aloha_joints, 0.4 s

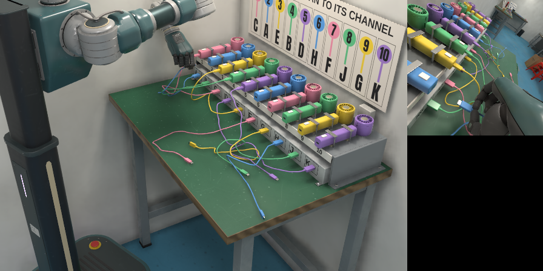R joints 96 8 -115 79 -86 103 1, 534 -35 115, 12 -3 -99, -34 -94 -2, 0, tips 18 39 107, 19 52 108, 7 45 62, -10 43 56, -22 42 50. Torso joints 704. Base. Camera -665 -1125 892, 64 54 -55, 65 -76 0
[1.671, 0.134, -2.011, 1.378, -1.503, 1.804, 0.016, 0.00, 0.018, 0.039, 0.107, 0.019, 0.052, 0.108, 0.007, 0.045, 0.062, -0.010, 0.043, 0.056, -0.022, 0.042, 0.050, 0.704, 0.000, 0.000, 0.000]

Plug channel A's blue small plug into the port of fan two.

[1.668, 0.128, -2.022, 1.330, -1.517, 1.808, -0.069, 0.00, 0.019, 0.049, 0.101, 0.021, 0.042, 0.102, 0.007, 0.046, 0.062, -0.010, 0.044, 0.055, -0.022, 0.042, 0.050, 0.704, 0.000, 0.000, 0.000]
